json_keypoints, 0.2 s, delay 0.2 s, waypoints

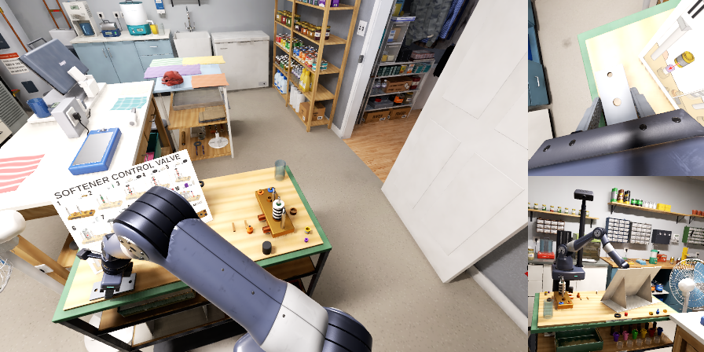R 415 532 28, -1 47 -88, 100 1 0, 53. Base. Camera 21 134 759, 71 -19 -68, -25 -97 0
{"arm": {"points": [415.5, 475.3, 134.3, 378.1, 531.4, 28.5, 451.4, 532.0, 28.2]}, "base": [0.0, 0.0, 0.000]}

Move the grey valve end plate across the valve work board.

{"arm": {"points": [418.2, 433.1, 160.6, 385.8, 489.5, 54.9, 449.5, 489.9, 54.8]}, "base": [-0.3, 0.2, 0.000]}
